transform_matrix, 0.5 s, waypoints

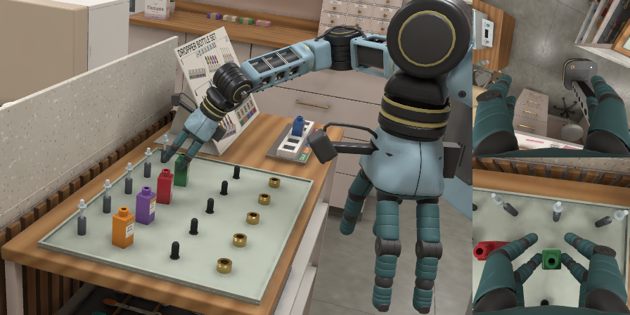R 566 -369 931, 49 -10 -87, -20 -98 0, 38, tips 19 -27 131, 19 27 131, -19 21 132, -19 -20 132. L 358 404 1162, 0 0 -100, 0 -100 0, 112, tips 19 66 131, 19 -66 131, -19 -66 131, -19 66 131. Base. Camera 564 903 1459, -10 -92 -38, -99 6 10
right matrix: 0.849 -0.202 0.489 0.566 -0.175 -0.979 -0.101 -0.369 0.499 0.001 -0.867 0.931; gripper: 0.038; thumb: 0.019 -0.027 0.131; index: 0.019 0.027 0.131; middle: -0.019 0.021 0.132; ring: -0.019 -0.020 0.132
left matrix: 1.000 0.001 -0.002 0.358 0.001 -1.000 0.000 0.404 -0.002 0.000 -1.000 1.162; gripper: 0.112; thumb: 0.019 0.066 0.131; index: 0.019 -0.066 0.131; middle: -0.019 -0.066 0.131; ring: -0.019 0.066 0.131
base: 0.000 0.000 0.000

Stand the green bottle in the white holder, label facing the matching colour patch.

right matrix: 0.848 -0.202 0.489 0.566 -0.174 -0.979 -0.101 -0.369 0.500 0.001 -0.866 0.969; middle: -0.019 0.010 0.128; ring: -0.019 -0.009 0.127
left matrix: 1.000 0.001 -0.003 0.358 0.001 -1.000 0.001 0.403 -0.003 -0.001 -1.000 1.162
